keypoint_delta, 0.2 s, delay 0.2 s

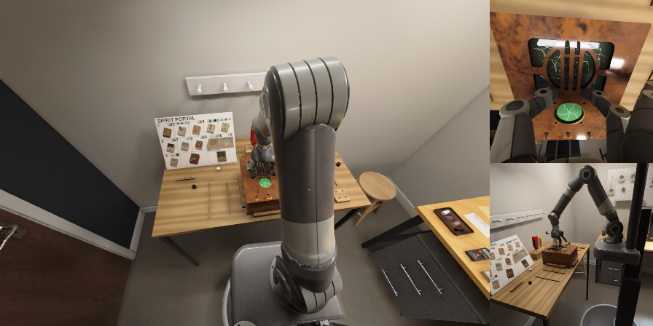R 90 684 502, 5 100 -5, 99 -5 15, 38, tips 0 -35 175, 30 126 156, 0 26 178, -30 127 155. Base. Head -5 50. Camera 822, 0 77 64, 100 0 0

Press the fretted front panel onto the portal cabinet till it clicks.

R500496499506500501497500499t500500500i500501500m500500500 B500500500 E500500
